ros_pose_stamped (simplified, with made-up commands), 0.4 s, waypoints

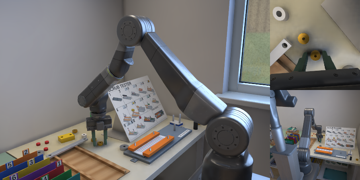R 628 -11 16, 0 0 -100, -59 -81 0, 39. Base. Camera -115 690 508, 59 -77 -24, -80 -61 -1
pose: {position: {x: 0.6284, y: -0.0106, z: 0.0158}, orientation: {x: 0.951, y: -0.310, z: 0.000, w: 0.001}}
gripper: {position: 0.0394}
base: {forward: 0.0000, left: 0.0000, turn_left: 0.000}

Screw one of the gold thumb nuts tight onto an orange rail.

pose: {position: {x: 0.6279, y: -0.0112, z: 0.0152}, orientation: {x: 0.951, y: -0.310, z: 0.001, w: 0.001}}
gripper: {position: 0.0214}
base: {forward: 0.0001, left: 0.0001, turn_left: 0.000}
